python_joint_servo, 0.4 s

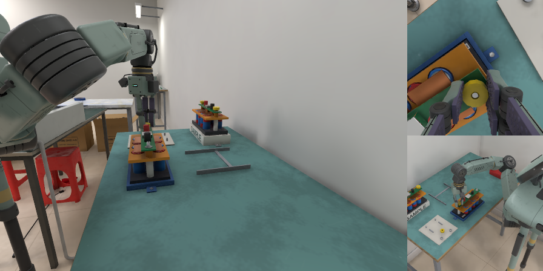R joints 54 114 -63 120 124 -99 110, 563 92 123, 0 0 -100, 57 82 0, 25. Torso joints 518. Camera 550 -598 284, 29 91 -29, 96 -29 2
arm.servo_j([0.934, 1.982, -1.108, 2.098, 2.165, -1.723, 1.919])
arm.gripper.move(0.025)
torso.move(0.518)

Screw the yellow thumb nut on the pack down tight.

arm.gripper.move(0.037)
